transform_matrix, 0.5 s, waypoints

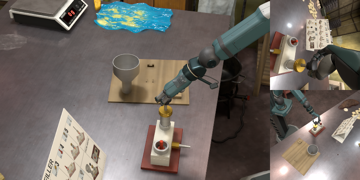R 586 -152 221, 14 -45 -88, 95 30 0, 34, tips 12 21 124, 24 69 125, 6 70 125. Base. Camera 1096 990 1334, -24 -72 -65, -94 33 -1
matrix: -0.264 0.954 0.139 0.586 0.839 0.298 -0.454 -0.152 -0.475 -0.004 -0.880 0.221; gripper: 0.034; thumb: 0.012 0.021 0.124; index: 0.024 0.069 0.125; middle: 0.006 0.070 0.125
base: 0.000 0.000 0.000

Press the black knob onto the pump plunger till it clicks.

matrix: -0.269 0.954 0.131 0.586 0.841 0.299 -0.451 -0.151 -0.469 -0.011 -0.883 0.220; gripper: 0.036; thumb: 0.014 0.021 0.124; index: 0.024 0.072 0.125; middle: 0.006 0.071 0.125
base: 0.000 0.000 -0.001
